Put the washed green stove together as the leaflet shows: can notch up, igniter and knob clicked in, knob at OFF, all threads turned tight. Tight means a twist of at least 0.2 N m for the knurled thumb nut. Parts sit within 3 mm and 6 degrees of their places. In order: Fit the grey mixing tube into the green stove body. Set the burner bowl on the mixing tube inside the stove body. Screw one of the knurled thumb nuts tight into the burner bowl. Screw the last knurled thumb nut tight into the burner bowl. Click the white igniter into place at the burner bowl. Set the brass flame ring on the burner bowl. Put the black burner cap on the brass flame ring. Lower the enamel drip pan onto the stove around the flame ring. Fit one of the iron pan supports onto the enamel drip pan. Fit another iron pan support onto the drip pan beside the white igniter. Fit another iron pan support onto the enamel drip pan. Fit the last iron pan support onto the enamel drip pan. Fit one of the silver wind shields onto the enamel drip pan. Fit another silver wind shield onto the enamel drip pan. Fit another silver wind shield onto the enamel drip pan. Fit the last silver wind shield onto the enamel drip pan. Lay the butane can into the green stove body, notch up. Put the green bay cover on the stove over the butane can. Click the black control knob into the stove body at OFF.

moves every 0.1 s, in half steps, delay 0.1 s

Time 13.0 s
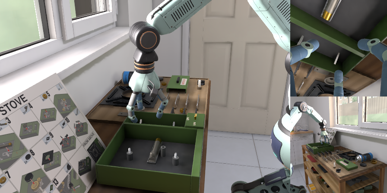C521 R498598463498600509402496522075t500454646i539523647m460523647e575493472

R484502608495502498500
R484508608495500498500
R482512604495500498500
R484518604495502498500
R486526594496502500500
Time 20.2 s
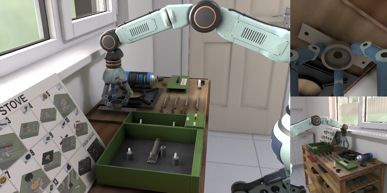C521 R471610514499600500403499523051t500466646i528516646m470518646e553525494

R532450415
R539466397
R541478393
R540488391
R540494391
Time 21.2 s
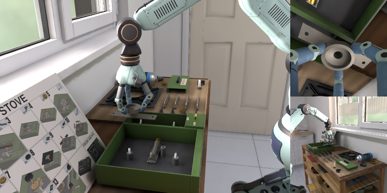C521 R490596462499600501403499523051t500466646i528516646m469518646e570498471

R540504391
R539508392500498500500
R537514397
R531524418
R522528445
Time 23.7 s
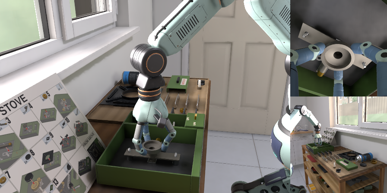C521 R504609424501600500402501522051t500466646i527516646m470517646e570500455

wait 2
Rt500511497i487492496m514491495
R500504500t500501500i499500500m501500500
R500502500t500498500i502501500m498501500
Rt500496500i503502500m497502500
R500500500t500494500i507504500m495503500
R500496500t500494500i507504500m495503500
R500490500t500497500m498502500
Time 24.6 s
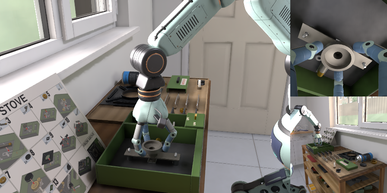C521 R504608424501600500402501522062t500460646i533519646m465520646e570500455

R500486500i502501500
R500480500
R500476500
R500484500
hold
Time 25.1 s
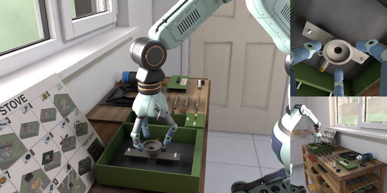C521 R504604424501600500402501522068t500458646i536521646m464521646e572498456

hold
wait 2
R501492502t500511500i490494500m510494500
R504484509500498500500
R514486538500494500500t500512500i490494500m510494500
R525492570500492500500t500504499i495497499m505497499
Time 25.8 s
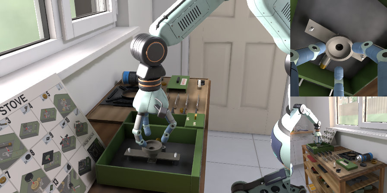C521 R505601427501600500402501520046t500469646i527516646m473516646e574495458

R534496592500488500500t500517494i479487491m521487491
R538496600500486500500t500504499i495497498m505497498
R538498601500484500500t500517494i480488490m520488490
R539500603500480500500t500493504i509505505m492505505
R537500604502480499500
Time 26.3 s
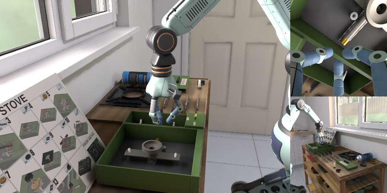C521 R514601451500600499400500508011t500484642i511506640m489506640e582488468

R537500604502480499500
R538500601500478500500t500496501
R538500601500478500500
R537502602502480499500
R537502604502482499500
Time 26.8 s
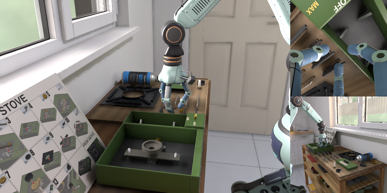C521 R525601480500600499401500488037t500473647i523513647m477513647e591482478

R539504603500482500500
R538508600501484502500
R534518592503486501500
R528530580502488499500
R516546546
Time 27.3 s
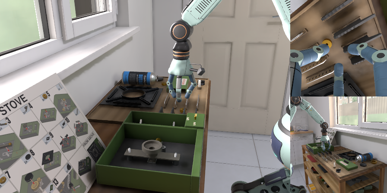C521 R535604507499600499404499473037t500473647i523513647m477513647e595481485

R505554515
R500536500
hold
hold
hold
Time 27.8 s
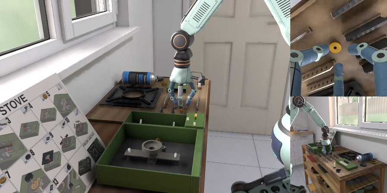C521 R536612511499600500404499471038t500473647i523513647m477513647e590484489

R500498500500490500500t500501500i499499500m501499500
R500494500501476502500t500506498i493496497m507496497
R500492500501460502500t500501500i499499500m501499500
R502492499501448502500t500501500
R502492499504442503500t500499501
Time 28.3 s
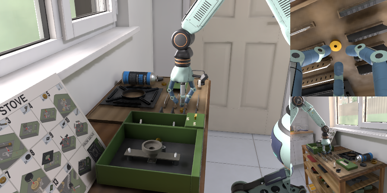C521 R536611511499600500413499451031t500476646i520511646m480511646e591483489

R503492501504440503500
R503492501501440502500
R503494501501440502500
R505498502504440503500
R505500502504440503500
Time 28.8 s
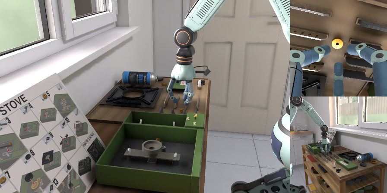C521 R537609511496600501454499411033t500475647i522512647m479512647e593482488

R505502502503440501500
R504506500504440500500
R504508500505440502500
R502508499504440503500
R502510499503440501500
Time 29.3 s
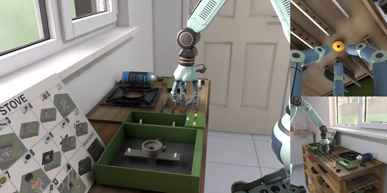C521 R538610511494600502509502400033t500475647i522512647m479512647e594481487

R501510502504444500500
R501506502504464500500
R500502500
hold
hold
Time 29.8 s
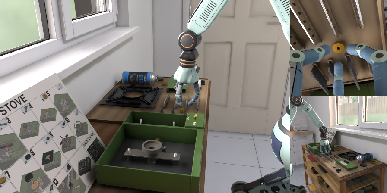C521 R538612511493600502541505409033t500475647i522512647m479512647e594482488

R500508500
R500518500
R498524501
R498526501
R498522501
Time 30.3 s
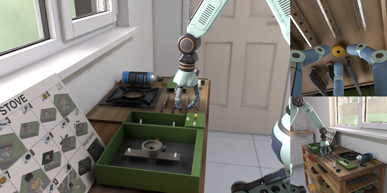C521 R538616512493600502541505409033t500475647i522512647m479512647e591483489

R498514501
R500510500
R500508500
hold
R500502500
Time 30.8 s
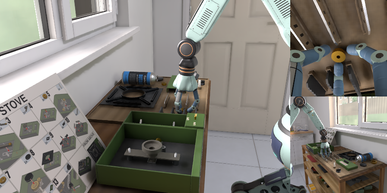C521 R538619512493600502541505409033t500475647i522512646m479512647e588485490

hold
Ri500501500
Rt500505500i496498500m505498500
hold
Rt500505500m505497500
Rt500505500i496498500m505497500
Rt500505500i496498500m504497500
Rt500501500m502498500
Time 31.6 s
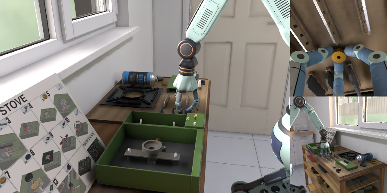C521 R538620512493600502541505409022t500482647i517510646m484510647e588485490

Rt500503499i497498499m504497498
Rt500508496i491495495m511493494
Rt500513493i486492492m516491490
Rt500514493i485491491m517490490
Ri485492492
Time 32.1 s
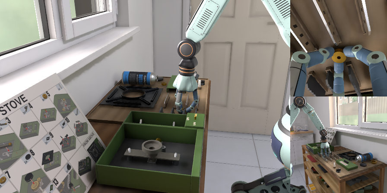C521 R538620512493600502541505409018t500484646i516509646m486509646e588485490

Rt500512494
hold
Ri485493492
hold
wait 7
R500490500
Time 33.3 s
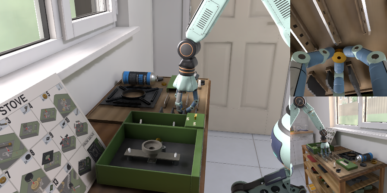C521 R538620512493600502541505409018t500484646i516509646m486509646e588485490

R499476498
R498448496
R499424489
R493420459500496500500i484494492m516488490
R486434422500492500500
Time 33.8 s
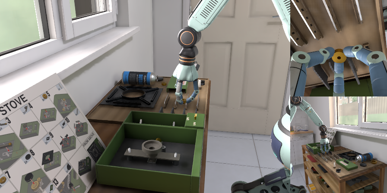C521 R537607509492600502541505409018t500484646i516509646m486509646e596481487

R480454401500490500500
R480470390497490499500
R478484386497488499500
R479492384500486500500
R479498384498486501500
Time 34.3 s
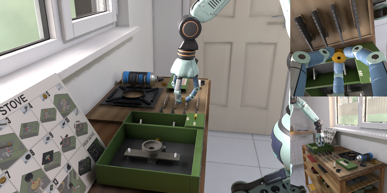C521 R532597478492600502551506414018t500484646i515509646m485508646e602477477

R477500384497486499500
R477502384497488499500
R478504382498488501500
R479508384498486501500i486492492m517490490
R478512386498488501500
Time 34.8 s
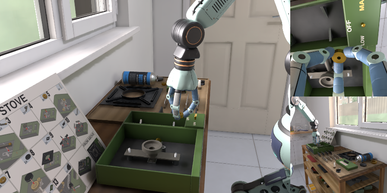C521 R526597446492600501561505421018t500484646i515509646m485508646e595480469

R478520386498490501500
R480528394498490501500
R485538418497492499500
R491544449497496499500
R496530478498498501500
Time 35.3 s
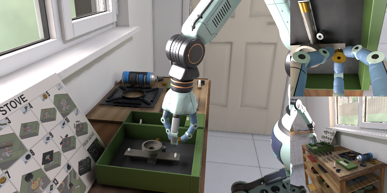C521 R521604422493600500567505426018t500484646i515509645m485509646e585487459

hold
R500500500
hold
hold
R498502501502500499500
R498502501505500496500
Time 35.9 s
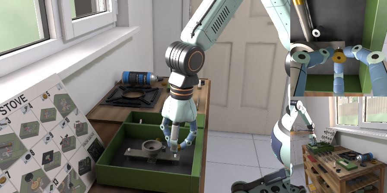C521 R521607421492600499567505426018t500484646i515509645m485509646e583489457

R499504498505500493500
R499506498505500496500
R497506499504500498500
R500506500
R500508500t500512495i485494493
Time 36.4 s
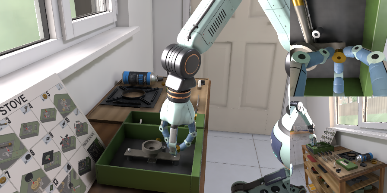C521 R521608420496600503568505426018t500484646i515509645m485509646e581491455

R500510500
R500510500
R501508502
R501508502
R500508500
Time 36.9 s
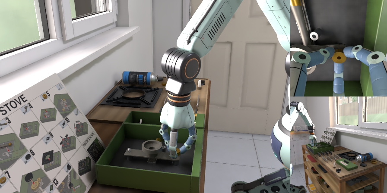C521 R521611421496600504568505427018t500484646i515509646m485509646e579492455

hold
R500500500
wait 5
Rt500507497i492496496m510494495
Rt500501500i499500500m501499500
Rt500498500i502501500m498501500
Rt500496500i503502500m497502500
hold
hold
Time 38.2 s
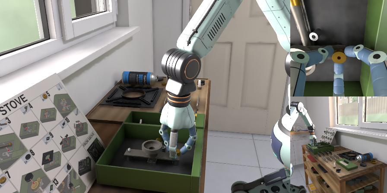C521 R521611420496600504568505427026t500480647i518511646m482511647e579492455

Rt500498500i500499500
Ri500499500
Rm499500500
hold
Ri500500501
R500498500
hold
R500498500
R500492500496500497500
R501478497493500495500
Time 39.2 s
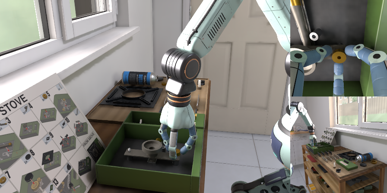C521 R521611421496600504568505427027t500478647i519511647m481511647e579492455

R501476497492500493500
R500486500
hold
R500500500
hold
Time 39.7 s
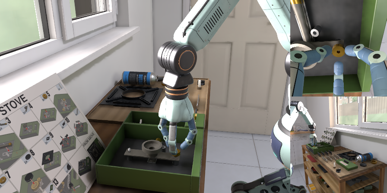C521 R521607420500600499568500426027t500478647i519511647m481511647e580491456

R500500500500480500500t500505500i495497500m504498500
R500500500502440499500
R500502500502412499500t500505500i495497500m504497500
R500502500500402500500t500505500i495497500m505497500
R501502502500400500500t500505500i495497500
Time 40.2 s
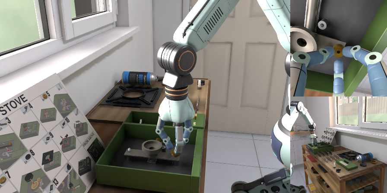C521 R521607420500600500597500476016t500484647i513507647m485508647e580491456

R501500502500402500500t500505500m505497500
R500500500500418500500t500501500i498499499m501499500
R500500500500458500500t500508496i489494493m511494494
R500500500500490500500t500502500i499499500m503499500
Rt500508497i491495495m510495495
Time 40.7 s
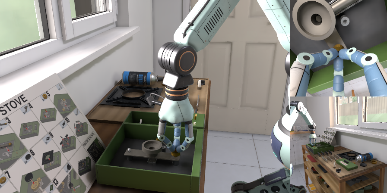C521 R521607420500600500595500531000t500491645i506503644m492504645e580491456

Rt500510495i488493492m512493492
Rt500499501i502501501m499501501
Ri503502502
R500502500t500498501
R500508500
R500512500500522500500
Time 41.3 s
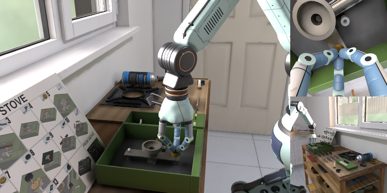C521 R521608420500600500595500531003t500491646i508505646m492505646e580491456

R500510500500568500500m499500500
R500510500500604500500
R500508500500616500500
R500508500500618500500t500499501m499500501
R500508500499618498500
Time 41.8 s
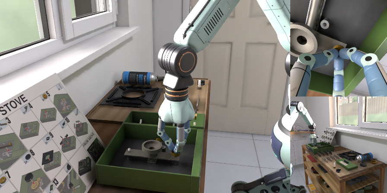C521 R521608420499600500589500455003t500491646i508505646m492505646e580491456

R500510500499618498500t500498501
R502510499500620500500m498500501
R502510499500620500500
R502510499500618500500
R500510500500618500500
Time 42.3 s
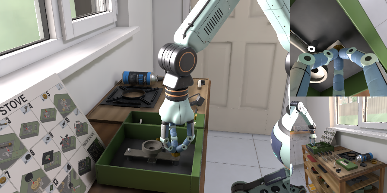C521 R521608420499600500489500401002t500490646i508504646m492505646e580491456

R502510499499616498500i501502501
R502510499497620499500m497500501
R502510499498620501500
R502510499500618500500
R502510499500620500500t500498502
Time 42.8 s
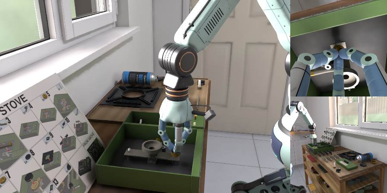C521 R521608420499600500406499465003t500491646i508505646m492505646e580491456

R501510497500618500500t500497502i502502502m497501502
R499510498498618501500
R499510498498618501500
R499510498500618500500
R499510498500618500500
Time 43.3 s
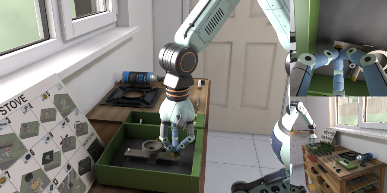C521 R521608420499600500420499559002t500491646i508505647m491505647e580491456

R500510500498620501500t500496501
R500510500498620501500
R499510498500618500500t500496502
R499510498500618500500i503502502
R499510498500616500500
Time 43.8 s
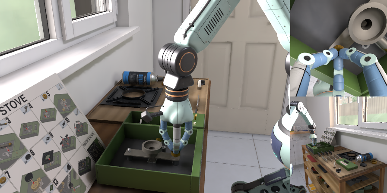C521 R521608420499600500529500596003t500490647i508505647m492505647e580491456

R500506500500596500500i503502501
R500498500500550500500
R500494500500516500500i503502501
Rt500499500i500500499m499500500
R500498500500500500500t500502499i499499499m501500499
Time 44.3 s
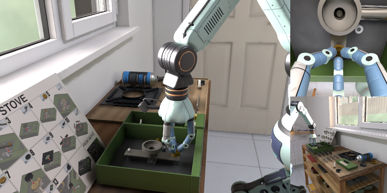C521 R521607420500600500567500574009t500487648i511506648m489506648e580491456

Ri498499499m502499498
Rt500502499i499499500m502500499
R500500500500478500500
R500502500500432500500
R500502500500396500500
R500502500500384500500
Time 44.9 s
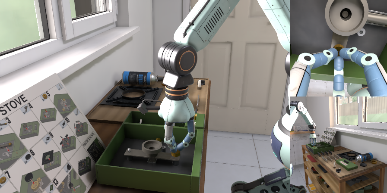C521 R521607420499600500548500588004t500490647i509505647m491505646e580491456

R500500500500382500500
R500500500500384500500
R500500500500382500500
R500500500502382499500
R500500500502382499500
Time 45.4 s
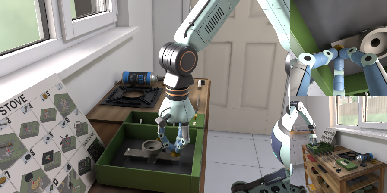C521 R521607420499600500434499575004t500490647i509505647m491505646e580491456

R500500500500384500500
R500500500499382498500
R500500500500382500500
R500502500500382500500
R500500500502382499500
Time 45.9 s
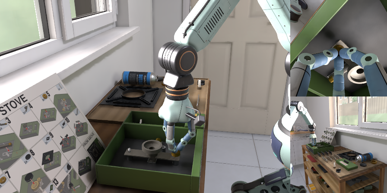C521 R521607420499600499401499485004t500490647i509505647m491505646e580491456

R500500500502382499500
R500500500500382500500
R500500500500382500500
R500500500500382500500
R499500498500382500500
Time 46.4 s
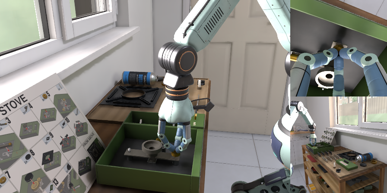C521 R521607420499600499480499402004t500490647i509505647m491505646e580491456

R500500500500382500500
R500500500502384499500
R500500500502384499500
R500502500500382500500
R500502500500382500500
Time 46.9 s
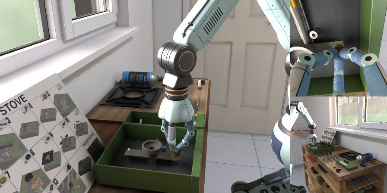C521 R521607420500600500571500430004t500490647i509505647m491505646e580491456

R500500500500382500500
R500500500500382500500
R500502500500406500500
R500508500500452500500
R500510500500508500500
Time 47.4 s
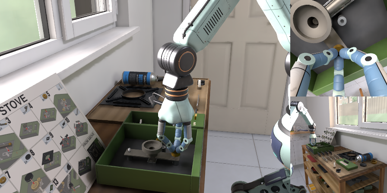C521 R521608420500600500595500531004t500490647i509505647m491505646e580491456

R500510500500568500500
R500510500500606500500
R500510500500618500500
R500510500500620500500m499499501
R500510500500618500500t500502499
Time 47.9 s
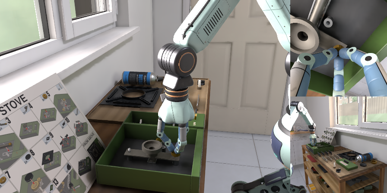C521 R521608420500600500590500457004t500489647i509504646m492505646e580491456

R500510500500618500500
R500510500500620500500i500502501
R500510500500620500500t500503499m499500501
R500510500500620500500
R502510499500620500500
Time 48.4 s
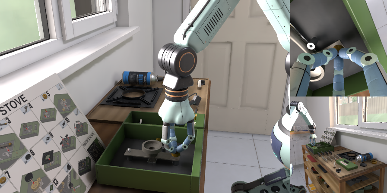C521 R521608420499600499513499401004t500489647i509504646m492505646e580491456

R502510499499620498500
R502510499499618498500t500504498i500503501m499500501
R502510499500620500500
R502510499500620500500
R502510499499618498500m499500501
